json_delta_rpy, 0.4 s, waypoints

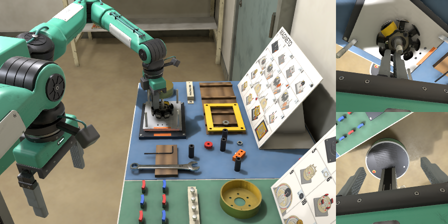R 403 -129 285, 0 0 -100, 0 -100 0, 110. L 350 480 64, 0 0 -100, 66 -75 0, 7. Base. Camera 730 -471 731, -27 78 -57, 95 31 -2

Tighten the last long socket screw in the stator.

{"right": {"position": {"x": 0.3, "y": -0.2, "z": -0.2}, "rotation": {"roll": 0.1, "pitch": 0.0, "yaw": 0.0}}, "left": {"position": {"x": -0.6, "y": 4.0, "z": -0.2}, "rotation": {"roll": -0.1, "pitch": 0.0, "yaw": -55.2}, "grip": 0.00}, "base": {"forward": 0.1, "left": 0.0, "turn_left": 0.0}}
